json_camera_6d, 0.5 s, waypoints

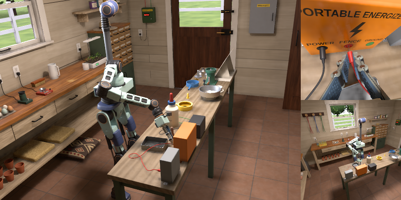R 150 276 1879, 46 86 -20, -40 0 -92, 13. Base. Camera 1078, -7 -91 -40
{"arm": {"position": [0.150, 0.276, 1.879], "rotation": [0.792, -0.503, -0.346, -0.401, -0.001, -0.916], "gripper": 0.013}, "base": [0.000, 0.000, 0.000]}

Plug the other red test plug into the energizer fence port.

{"arm": {"position": [0.160, 0.277, 1.875], "rotation": [0.791, -0.500, -0.353, -0.408, -0.002, -0.913], "gripper": 0.000}, "base": [0.000, 0.000, 0.000]}
